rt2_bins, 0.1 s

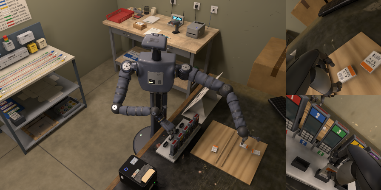R 409 165 936, 7 20 -98, 47 86 21, 7, tips 15 32 124, 24 53 125, 6 54 125, -10 43 56, -22 41 51. L 385 690 916, 0 0 -100, 89 -45 0, 29, tips 15 -16 124, 15 -77 125, 7 -43 74, -10 -40 66, -21 -39 59. Base. Camera 1592 205 2362, -74 -16 -66, -17 98 -4

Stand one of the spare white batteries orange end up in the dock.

0 128 128 125 128 128 128 255 127 124 130 128 130 129 128 130 129 128 128 128 128 128 128 128 128 126 128 128 128 177 128 128 128 128 128 128 128 128 128 128 128 128 128 128 128 128 128 128
